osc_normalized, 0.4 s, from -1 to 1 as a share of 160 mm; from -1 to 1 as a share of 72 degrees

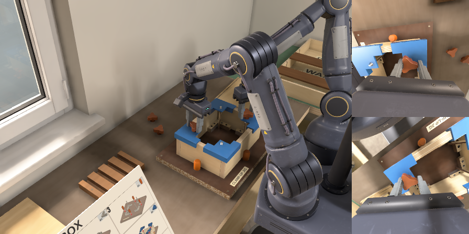R 344 -90 142, 0 0 -100, 45 89 0, 39. L 460 88 138, 0 0 -100, 98 -20 0, 39. Base. Camera -67 907 908, 48 -64 -60, -80 -60 1

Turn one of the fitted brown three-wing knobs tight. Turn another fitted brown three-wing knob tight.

[0.013, -0.022, -0.001, -0.002, 0.000, -0.668, 0.56, -0.016, -0.015, -0.001, 0.001, 0.000, -0.669, 0.57, 0.000, 0.000, 0.000]
